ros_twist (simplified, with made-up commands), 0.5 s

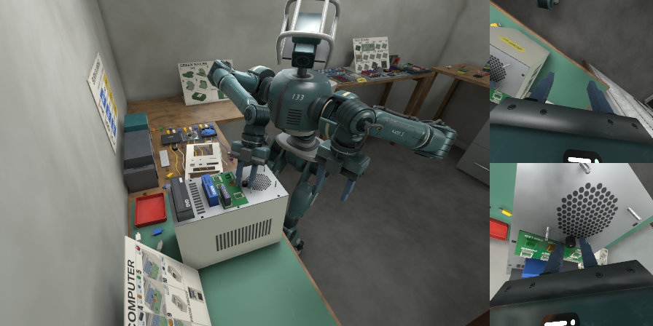R 501 163 257, 38 16 -91, -39 92 0, 31. L 399 390 325, 0 0 -100, -1 100 0, 64. Base. Camera 892 563 759, -56 -57 -60, -72 69 2

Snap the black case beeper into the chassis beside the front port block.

right_twist: {linear: {x: -0.011, y: -0.024, z: 0.078}, angular: {x: -0.01, y: 0.04, z: -0.06}}
right_gripper: {position: 0.031}
left_twist: {linear: {x: 0.037, y: -0.084, z: 0.017}, angular: {x: 0.00, y: 0.00, z: -0.10}}
left_gripper: {position: 0.029}
cmd_vel: {linear: {x: 0.000, y: 0.000}, angular: {z: 0.000}}
